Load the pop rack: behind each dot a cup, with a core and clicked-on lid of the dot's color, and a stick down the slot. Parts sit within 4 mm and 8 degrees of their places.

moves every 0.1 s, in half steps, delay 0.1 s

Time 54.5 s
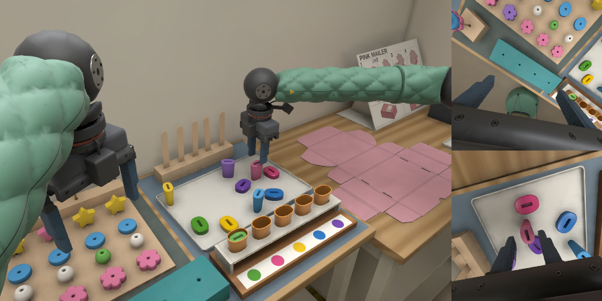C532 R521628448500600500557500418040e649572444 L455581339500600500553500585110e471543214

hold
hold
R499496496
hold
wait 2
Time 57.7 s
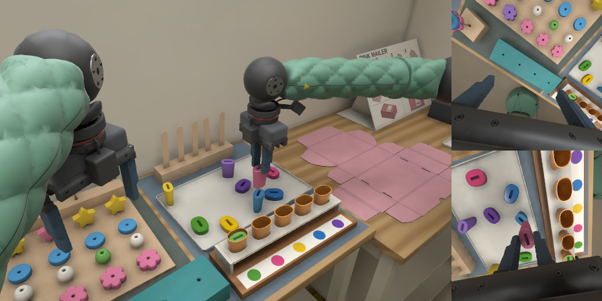C532 R520609408500600500556500417024e642568443 L455581339500600500553500585110e471543214

R497482391
R497490398
R498504420
R500512450
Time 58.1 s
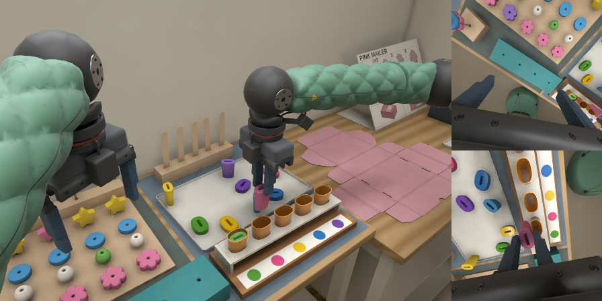C532 R519607387500600500556500417024e633568441 L455581339500600500553500585110e471543214

R502510476
hold
hold
R502498499
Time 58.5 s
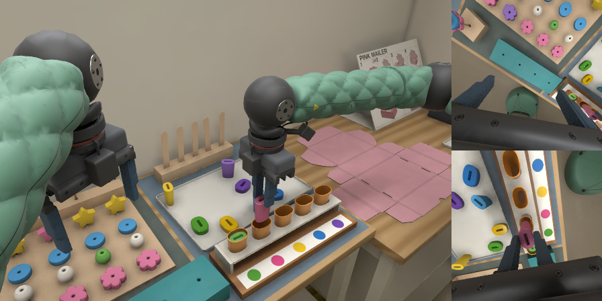C532 R518609382500600500556500417024e630570439 L455581339500600500553500585110e471543214

hold
hold
hold
R502498499
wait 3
R503504498
R503512498500502500500
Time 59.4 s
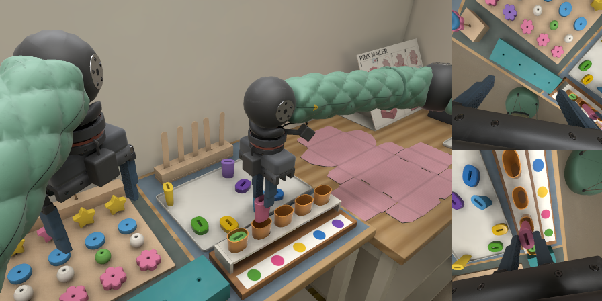C532 R518610382500600500556500417024e630570439 L455581339500600500553500585110e471543214

R503526498
R500536497
R500546497
R502548499
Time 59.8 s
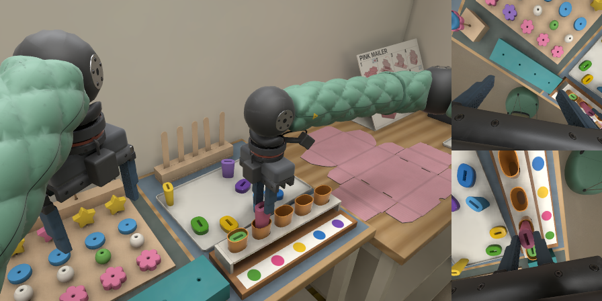C532 R519615382500600500556500417024e631573439 L455581339500600500553500585110e471543214

R503538498
R502524499501500502500
hold
R500502497
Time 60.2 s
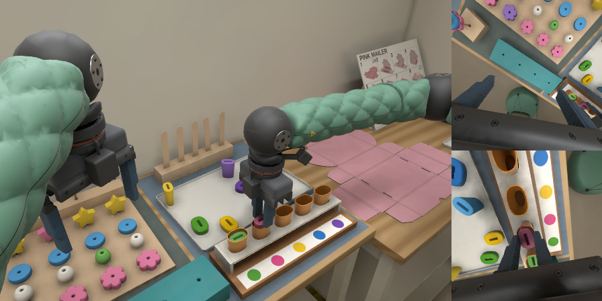C532 R519624382500600500556500417024e632577439 L455581339500600500553500585110e471543214

hold
hold
R502496499500500500516
hold
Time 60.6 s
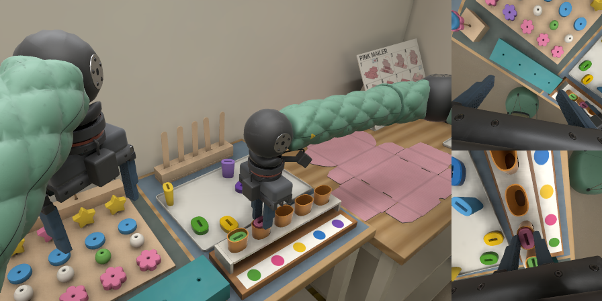C532 R519624382500600500556500417024e632577439 L455581339500600500553500585110e471543214

hold
hold
R502494499
R497478500500496500500
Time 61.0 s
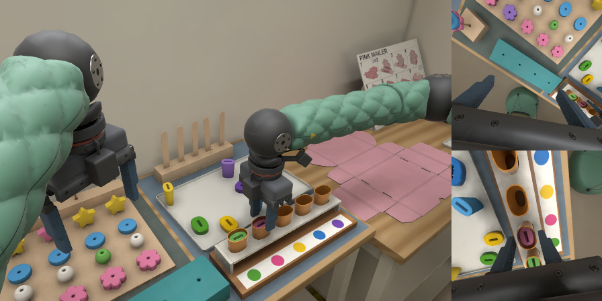C532 R519624382500600500556500417040e632577439 L455581339500600500553500585110e471543214

R489462506500492500500
R472460516500480500500
R454468529500468500500
R446478535500462500500e456482488
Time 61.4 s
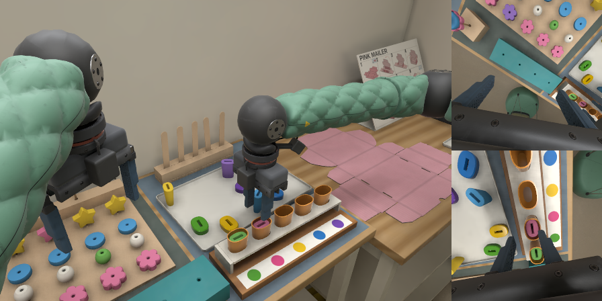C532 R514618385500600500564500423040e630574439 L455581339500600500553500585110e471543214

R444486536500462500500
R444488536501460502500
R443494537501458502500
R444496539501460502500
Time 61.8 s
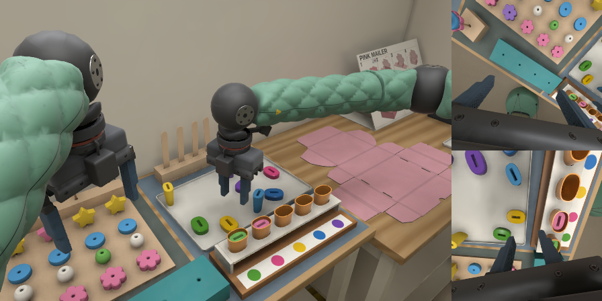C532 R502616393500600500583500445040e622571437 L455581339500600500553500585110e471543214

R443498537500460500500
R444500536500460500500
R443502537501460502500
R446502538501460502500
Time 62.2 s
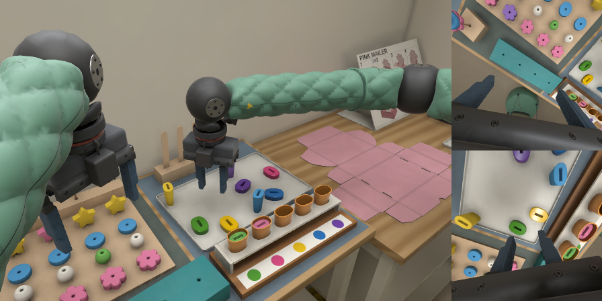C532 R490616402500600500596500472040e614569433 L455581339500600500553500585110e471543214

R444504536501460502500
R443506537501460502500
R443508537500460500500
R446512538500460500500
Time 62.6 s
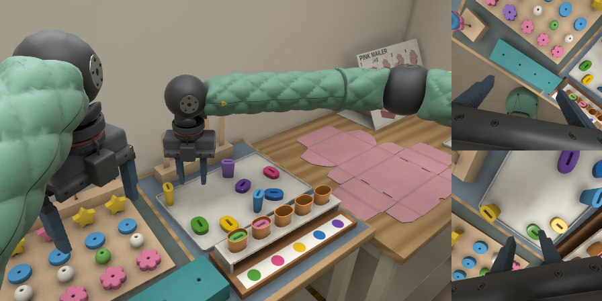C532 R478618410500600500600500500040e605568429 L455581339500600500553500585110e471543214

R446516538501460502500
R446520535501460502500
R448524534501462502500
R460530527501470502500
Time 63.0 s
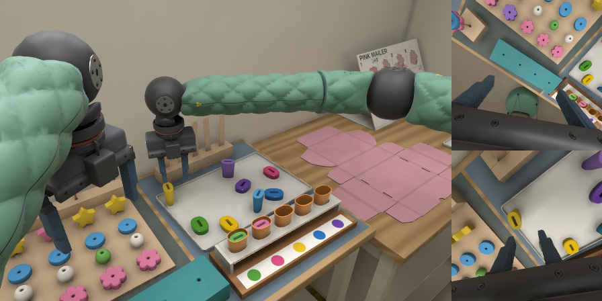C532 R466622418500600499596500529040e595567423 L455581339500600500553500585110e471543214

R477530517501482502500
R492518506501492502500
hold
R503498500500500500500
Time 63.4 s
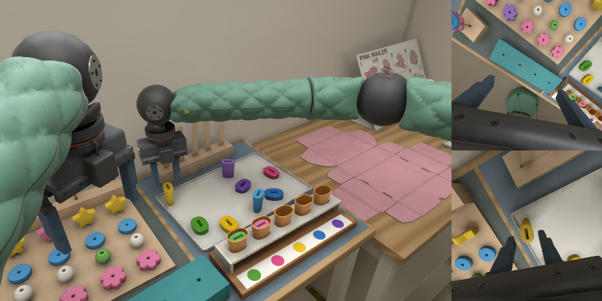C532 R461628421500600500591500541040e590568419 L455581339500600500553500585110e471543214

hold
hold
hold
hold
R504496499
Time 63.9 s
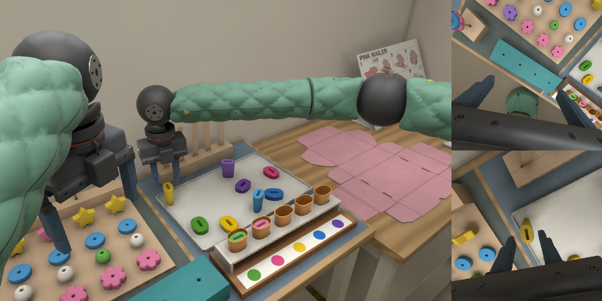C532 R461628422500600500591500540040e589569418 L455581339500600500553500585110e471543214

hold
hold
R503496500
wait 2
R502504499500504500500
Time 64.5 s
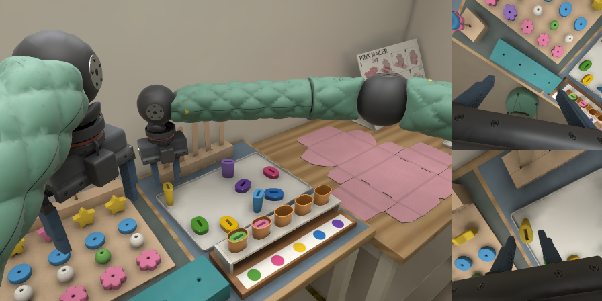C532 R461628422500600500591500540040e589569419 L455581339500600500553500585110e471543214

R502512499500508500500
R502516499500508500500
R503516500
R502510499
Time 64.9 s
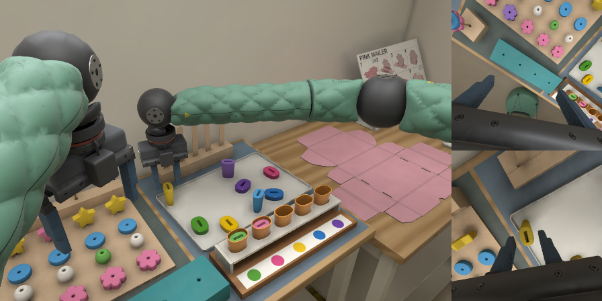C532 R461630422500600500593500537040e589570418 L455581339500600500553500585110e471543214

hold
R503496498
R504496499501500502481
hold
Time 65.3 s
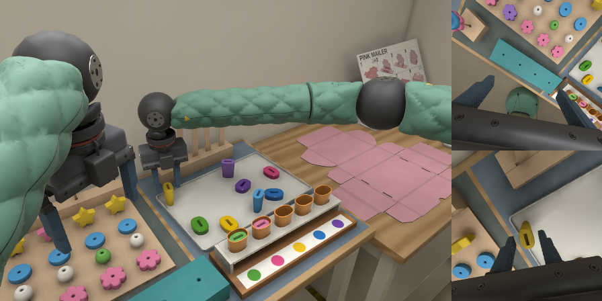C532 R461632422500600500593500536040e589571418 L455581339500600500553500585110e471543214

hold
hold
R502494499500500500495
R502476499
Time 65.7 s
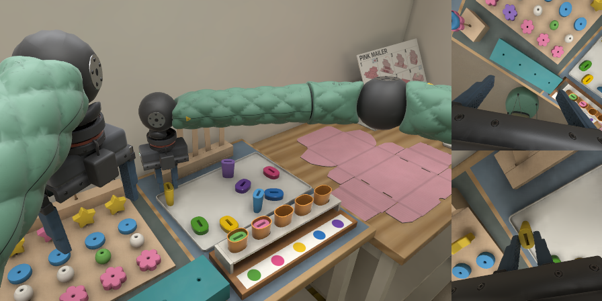C532 R461632422500600500593500536025e590571418 L455581339500600500553500585110e471543214

R508454497500502500500
R529438489500514500500
R553440478500526500500
R569446472500534500500
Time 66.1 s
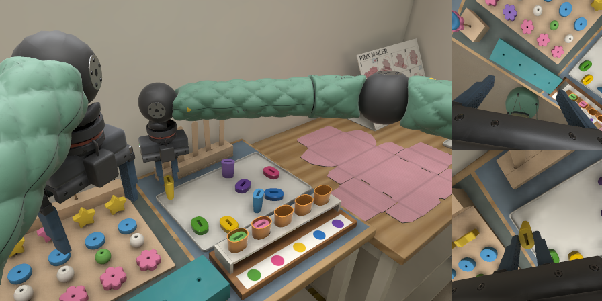C532 R463625421500600500595500532024e592567421 L455581339500600500553500585110e471543214

R573456468497538500500
R575462467497542500500
R575468467499542498500
R575470467499540498500
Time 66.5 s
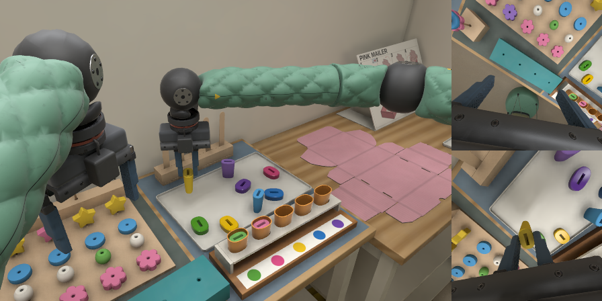C532 R478616415499600500600501506024e605565429 L455580339500600500553500585110e471543214

R577472466499540498500
R577474466499542498500
R577476466499542498500
R577480466500542500500
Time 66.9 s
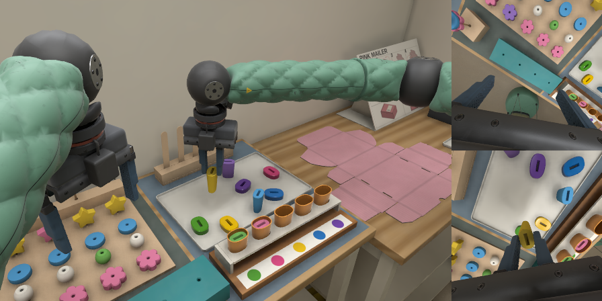C532 R493610408500600500597500477024e617565435 L455581339500600500553500585110e471543214

R577482466500540500500
R577484466499540498500
R574486465499540498500
R574488465499540498500
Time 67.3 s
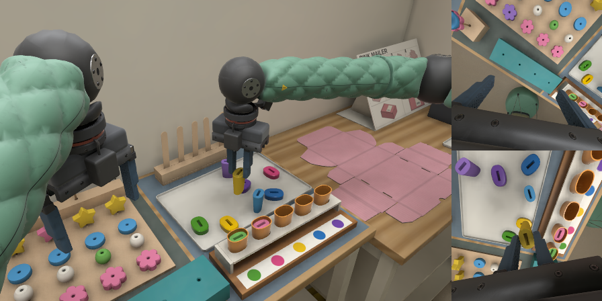C532 R509607402499600500587501450024e629565440 L455581339500600500553500585110e471543214

R572492467500540500500
R572498467500540500500
R571506468499538498500
R554514475499528498500
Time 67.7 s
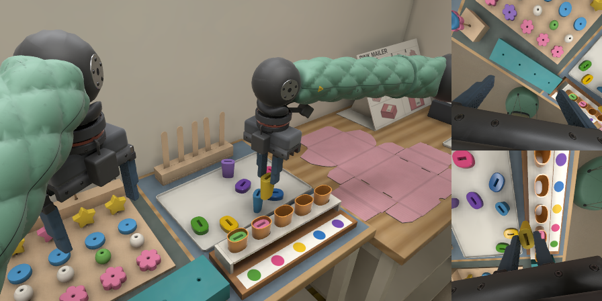C532 R524606395499600501568501427024e641566443 L455581339500600500553500585110e471543214

R533520483500518500500
R516514491
hold
hold
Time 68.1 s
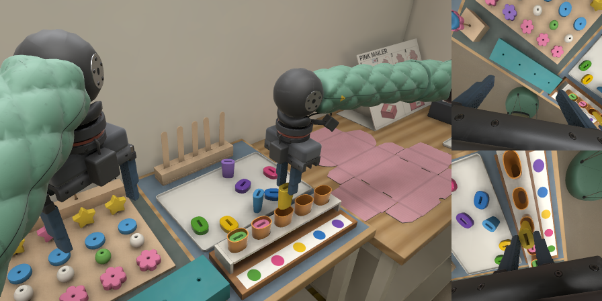C532 R532609391500600500557500418024e646568444 L455581339500600500553500585110e471543214

hold
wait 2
R499496496
hold
hold
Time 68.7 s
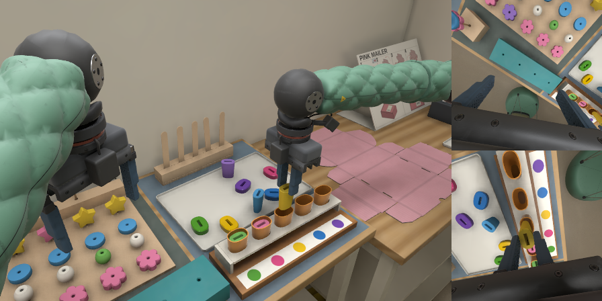C532 R532609391500600500557500418024e647568444 L455581339500600500553500585110e471543214

hold
R500502497
R500510497500502500500
R500524497
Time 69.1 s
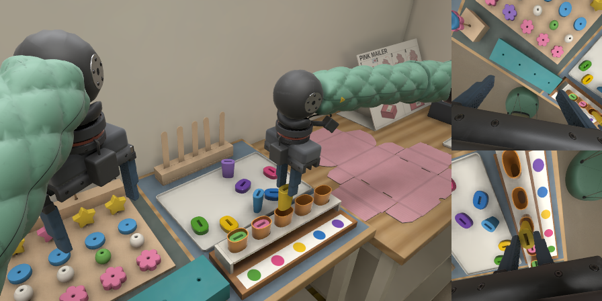C532 R532610391500600500557500418024e646569444 L455581339500600500553500585110e471543214

R500536497
R502546496e491522494
R502550496e495518496
R502538499e491520494
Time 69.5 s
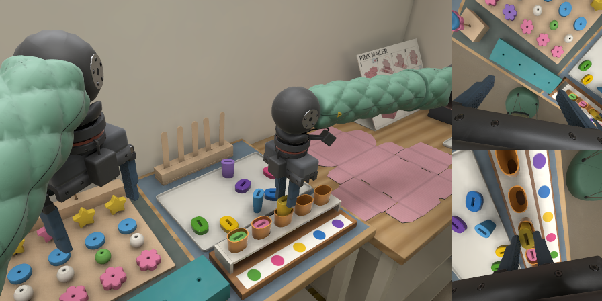C532 R532619391500600500556500417024e647572443 L455581339500600500553500585110e471543214

R500524497e492516496
R502510496
hold
hold
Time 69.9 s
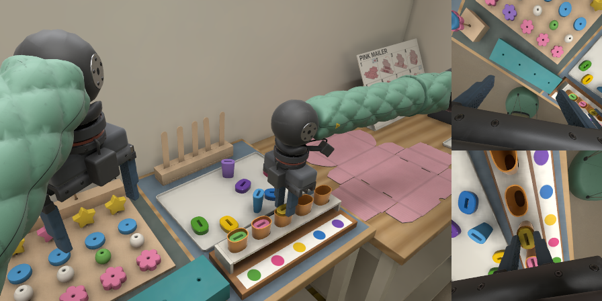C532 R532624391500600500556500417024e647574443 L455581339500600500553500585110e471543214

R500496497
R500496497500500500516
hold
hold
R500498497
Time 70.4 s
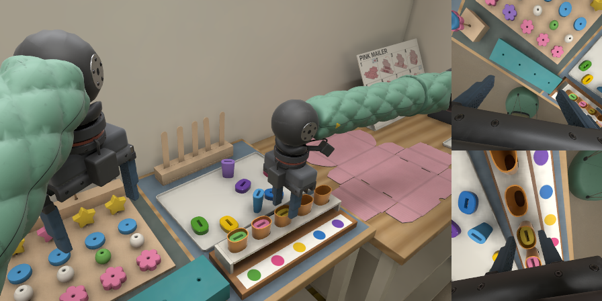C532 R532624391500600500556500417040e648574443 L455581339500600500553500585110e471543214

R500496497
R498484501500496500500
R496470508500492500500
R488472521500484500500
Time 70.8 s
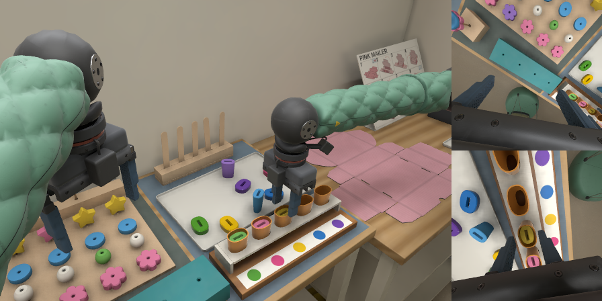C532 R532622392500600500558500418040e647573443 L455581339500600500553500585110e471543214

R481484534500474500500
R475494543500468500500
R474502546500466500500
R474508546500464500500
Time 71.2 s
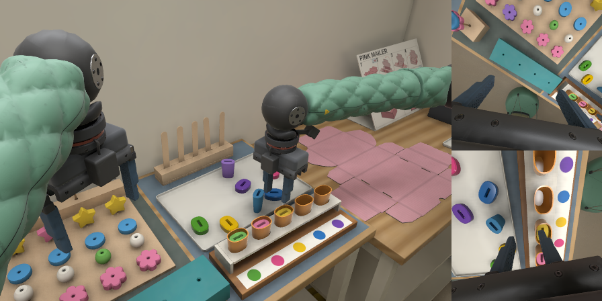C532 R527620400500600499572500431040e647571443 L455581339500600500553500585110e471543214

R474510546503464500500
R474516546503464500500
R476520542500468500500
R481524534500474500500
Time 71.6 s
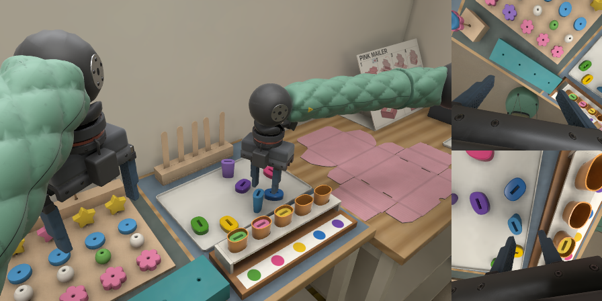C532 R522624410500600500587500452040e645571443 L455581339500600500553500585110e471543214

R487522522501482502500
R494512509
R501502502500498500500
hold
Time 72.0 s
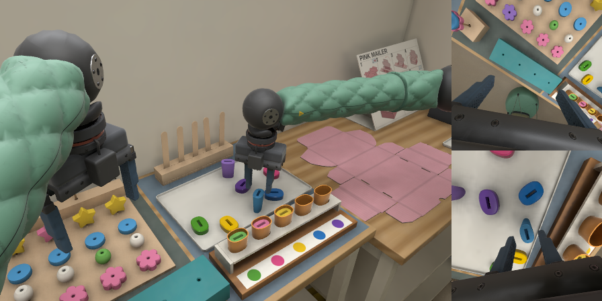C532 R519628415500600500592500461040e644573443 L455581339500600500553500585110e471543214

hold
R500504497500502500500
R500512497500504500500
R500518497
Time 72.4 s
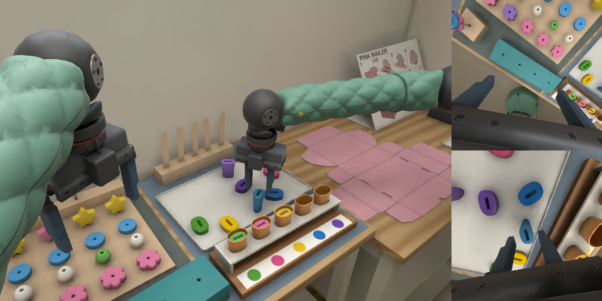C532 R520629415500600500592500461040e644573443 L455581339500600500553500585110e471543214

R500514497
R502510496
hold
hold
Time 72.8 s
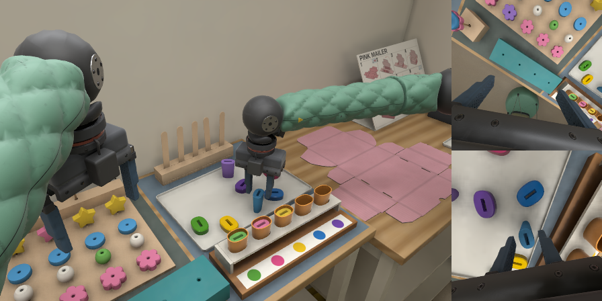C532 R520632415500600500592500460040e644574442 L455581339500600500553500585110e471543214

R500496497501500502480
hold
R500498497
hold
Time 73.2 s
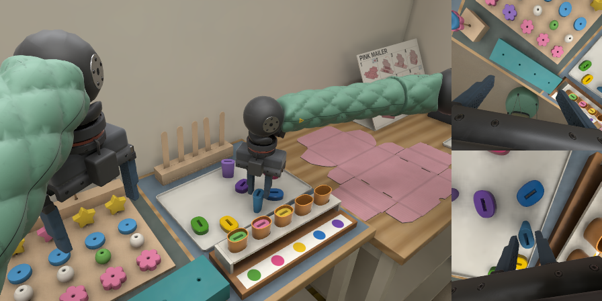C532 R520632414499600500592500460025e644575442 L455581339500600500553500585110e471543214

R500494497
R500478497
R504458495500502500495
R518436487500512500500
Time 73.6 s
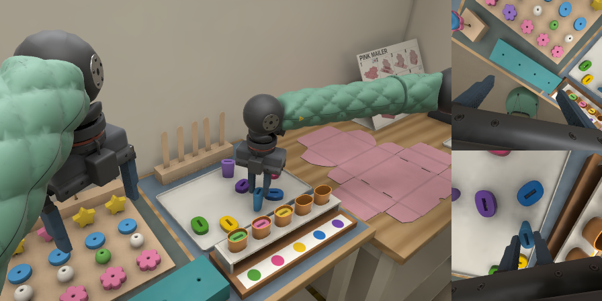C532 R520630414500600500591500460024e644574442 L455581339500600500553500585110e471543214

R536422478502522499500
R552424469500530500500e518474507
R557442466499534498500
R558454467500536500500
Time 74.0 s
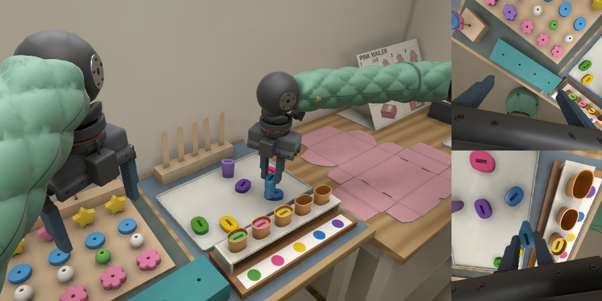C532 R528616410500600500583501445024e649569444 L455580339500600500553500585110e471543214

R558462464500536500500
R557470466499536498500
R554478465499534498500
R543492474500528500500
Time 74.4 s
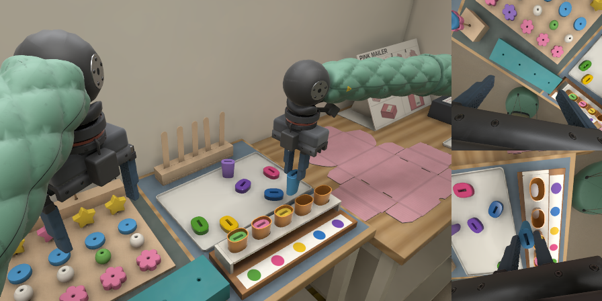C532 R540609403500600500566500425024e657566446 L455581339500600500553500585110e471543214

R529502481500518500500
R514504489499510498500
hold
hold
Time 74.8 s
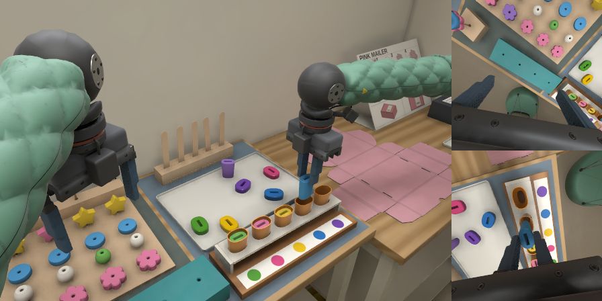C532 R545609400500600500556500417024e662566446 L455581339500600500553500585110e471543214

R500496497
L502496496
R503502498501502502500
R503510498501504502500
R503524498
